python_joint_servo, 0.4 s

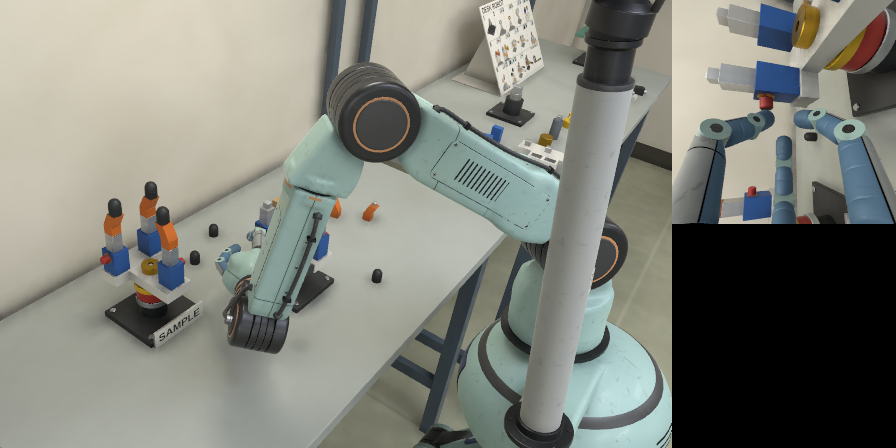R joints -46 48 110 -88 85 3, 454 161 915, 69 -69 -20, 10 36 -93, 24, tips 0 -20 147, 17 10 147, -17 10 146. Torso joints 253. Base. Camera -138 848 1609, 43 -70 -57, -81 -58 11
arm.servo_j([-0.796, 0.834, 1.921, -1.543, 1.490, 0.048])
arm.gripper.move(0.024)
arm.move_thumb(0.000, -0.020, 0.147)
arm.move_index(0.017, 0.010, 0.147)
arm.move_middle(-0.017, 0.010, 0.146)
torso.move(0.253)
base.move(0.000, 0.000, 0.000)

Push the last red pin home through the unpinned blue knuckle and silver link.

arm.servo_j([-0.788, 0.825, 1.938, -1.551, 1.486, 0.056])
arm.move_middle(-0.018, 0.010, 0.146)
